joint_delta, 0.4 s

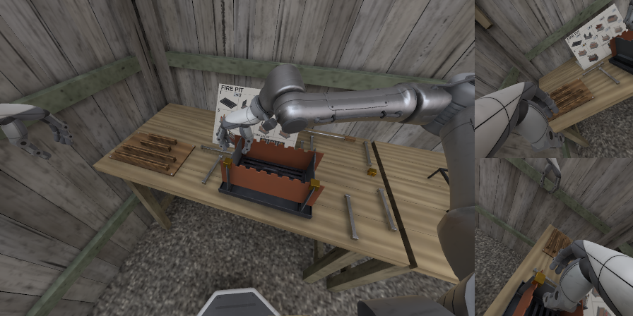R joints 80 58 -71 131 74 -53 32, 529 -22 237, 0 3 -100, 43 90 2, 46, tips 14 20 134, 25 82 135, 7 82 135, -11 82 132. L joints 72 116 -70 133 92 -45 26, 496 449 301, 0 -1 -100, -97 26 0, 39, tips 14 -23 134, 25 -78 136, 6 -78 135, -11 -80 131. Torso joints 763. Base. Camera 135 -2 602, 69 -5 -72, -7 -100 0

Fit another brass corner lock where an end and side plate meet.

R465630503518544535435501t499499501i499500500m500500500r500500500 L499500499499500501499501t500500500i499500500r500500500 B500500500
